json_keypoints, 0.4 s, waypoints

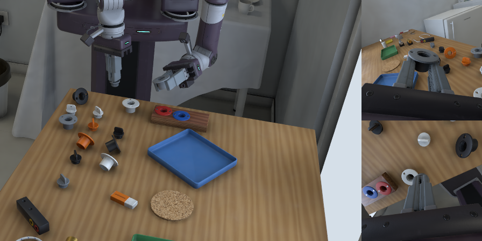R 443 -7 109, 7 9 -99, -54 -83 -11, 3. L 519 130 134, 83 -56 -4, -52 -73 -45, 27. Camera 1747 46 826, -83 10 -55, 5 99 11
{"right": {"points": [434.8, -17.5, 228.1, 449.7, 2.9, 110.3, 437.3, -16.3, 107.6]}, "left": {"points": [419.9, 197.0, 138.3, 507.1, 112.6, 123.3, 531.3, 146.9, 144.3]}}

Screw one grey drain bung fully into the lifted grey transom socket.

{"right": {"points": [464.1, 27.0, 300.1, 490.3, 69.6, 190.5, 481.1, 53.1, 183.8]}, "left": {"points": [420.3, 197.0, 138.2, 514.4, 122.4, 129.0, 524.9, 137.3, 138.1]}}
